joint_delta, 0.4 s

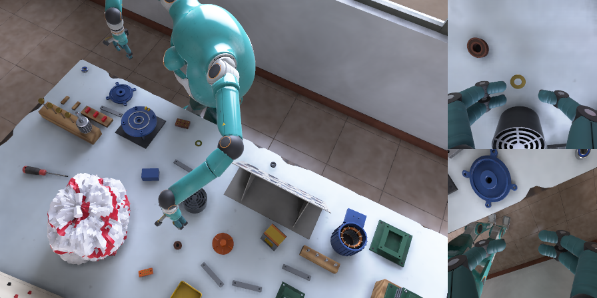R joints 76 90 -68 138 -90 78 -38, 316 -275 154, 0 0 -100, 25 -97 0, 47, tips 0 -33 129, 12 31 130, -12 31 130. L joints 63 89 -77 75 -76 63 -71, 432 574 51, 1 0 -100, 35 -94 1, 46, tips 0 32 129, 12 -31 131, -12 -31 131. Torso joints 468. Base. Camera 489 1031 1529, -24 -39 -89, -89 46 4

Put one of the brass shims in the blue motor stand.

R500500500500500500500501t500500500i500500500m500500500 L489494498495500488497501t500500500i500500500m500500500 B500500500
